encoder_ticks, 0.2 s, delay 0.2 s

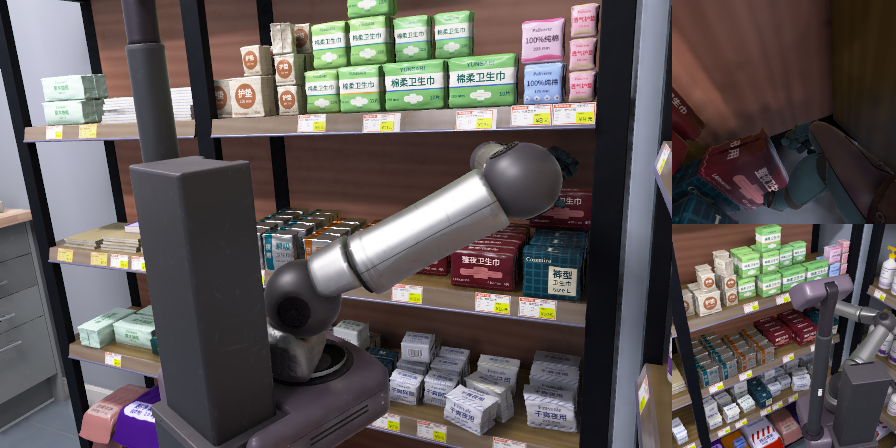R joints 52 62 87 93 -138 47 50, 739 -62 1081, 61 -43 -66, 79 33 52, 74, tips 15 2 125, 21 91 126, 4 91 126, -13 91 122, -27 91 109. Torso joints 612. Base. Camera -391 -607 1330, 64 73 -25, 74 -67 -7
2641,2749,3037,3104,474,2587,2620,74,15,2,125,21,91,126,4,91,126,-13,91,122,-27,91,109,612,0,0,2048

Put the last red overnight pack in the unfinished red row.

2651,2775,3023,3105,501,2545,2608,64,15,7,125,21,86,126,4,85,126,-13,87,122,-27,88,109,612,0,0,2048
